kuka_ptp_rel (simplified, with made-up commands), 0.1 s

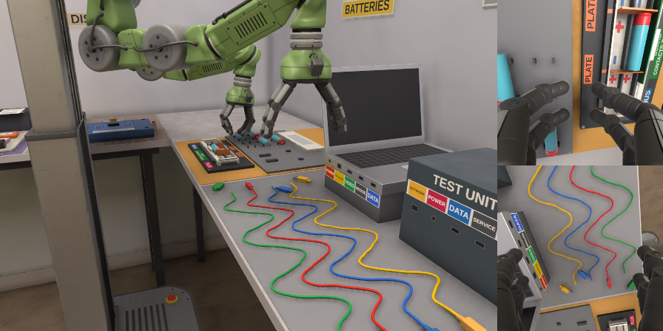R joints 41 -18 96 37 114 155 -96, 392 -469 184, 0 0 -100, -98 19 0, 126, tips 18 -74 147, 18 74 147, -18 74 147, -18 -74 147. L joints -18 -27 80 49 62 -145 78, 405 72 55, -18 -1 -98, -98 -2 18, 25, tips 18 20 147, 18 -21 147, -18 -20 147, -18 20 146. Torso joints 773. Base. Camera 70 -1122 356, 29 90 -33, 95 -31 -1

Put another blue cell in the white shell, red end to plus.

R: PTP_REL {A1 0.00, A2 -0.03, A3 -0.10, A4 0.11, A5 0.03, A6 -0.04, A7 0.03}
L: PTP_REL {A1 2.45, A2 2.27, A3 -2.87, A4 1.44, A5 -2.49, A6 2.01, A7 -4.25}
